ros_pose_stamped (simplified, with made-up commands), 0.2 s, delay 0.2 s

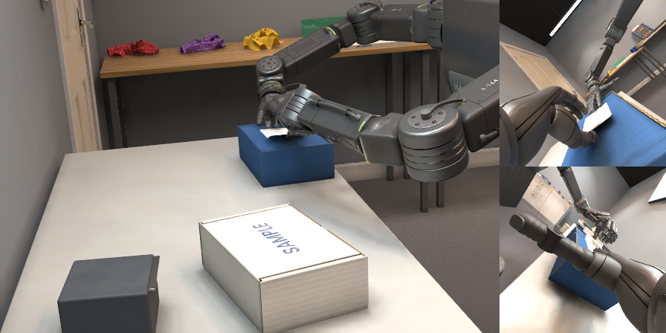R 441 -317 828, 7 35 -93, 18 92 36, 81, tips 103 1 27, 23 124 77, 3 136 76, -15 124 79, -35 107 67. L 464 -151 900, 1 -64 -77, -1 77 -64, 31, tips 13 -16 104, 17 -59 106, 4 -59 106, -10 -59 103, -23 -61 92. Base. Camera 805 1287 1270, -17 -94 -29, -98 20 -7
right_pose: {position: {x: 0.4406, y: -0.3173, z: 0.8278}, orientation: {x: 0.096, y: 0.979, z: 0.180, w: 0.019}}
right_gripper: {position: 0.0806}
right_thumb: {thumb_x: 0.1025, thumb_y: 0.0009, thumb_z: 0.0266}
right_index: {index_x: 0.0230, index_y: 0.1236, index_z: 0.0773}
right_middle: {middle_x: 0.0032, middle_y: 0.1361, middle_z: 0.0755}
right_ring: {ring_x: -0.0150, ring_y: 0.1244, ring_z: 0.0787}
right_little: {little_x: -0.0350, little_y: 0.1067, little_z: 0.0669}
left_pose: {position: {x: 0.4645, y: -0.1509, z: 0.9000}, orientation: {x: -0.008, y: 0.940, z: -0.341, w: 0.002}}
left_gripper: {position: 0.0306}
left_thumb: {thumb_x: 0.0133, thumb_y: -0.0158, thumb_z: 0.1044}
left_index: {index_x: 0.0172, index_y: -0.0593, index_z: 0.1058}
left_middle: {middle_x: 0.0038, middle_y: -0.0588, middle_z: 0.1056}
left_ring: {ring_x: -0.0102, ring_y: -0.0590, ring_z: 0.1025}
left_little: {little_x: -0.0231, little_y: -0.0612, little_z: 0.0922}
base: {forward: 0.0000, left: 0.0000, turn_left: 0.000}

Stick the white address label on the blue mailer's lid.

right_pose: {position: {x: 0.4405, y: -0.3178, z: 0.8262}, orientation: {x: 0.096, y: 0.980, z: 0.175, w: 0.017}}
right_thumb: {thumb_x: 0.1020, thumb_y: 0.0005, thumb_z: 0.0269}
right_index: {index_x: 0.0220, index_y: 0.1172, index_z: 0.0849}
right_middle: {middle_x: 0.0034, middle_y: 0.1279, middle_z: 0.0863}
right_ring: {ring_x: -0.0141, ring_y: 0.1127, ring_z: 0.0911}
right_little: {little_x: -0.0327, little_y: 0.1052, little_z: 0.0694}
left_pose: {position: {x: 0.4643, y: -0.1324, z: 0.9066}, orientation: {x: -0.008, y: 0.943, z: -0.332, w: 0.003}}
left_gripper: {position: 0.0286}
left_thumb: {thumb_x: 0.0122, thumb_y: -0.0188, thumb_z: 0.1047}
left_index: {index_x: 0.0172, index_y: -0.0592, index_z: 0.1058}
left_middle: {middle_x: 0.0039, middle_y: -0.0586, middle_z: 0.1055}
left_ring: {ring_x: -0.0102, ring_y: -0.0591, ring_z: 0.1026}
left_little: {little_x: -0.0232, little_y: -0.0607, little_z: 0.0922}
base: {forward: 0.0000, left: 0.0001, turn_left: 0.000}
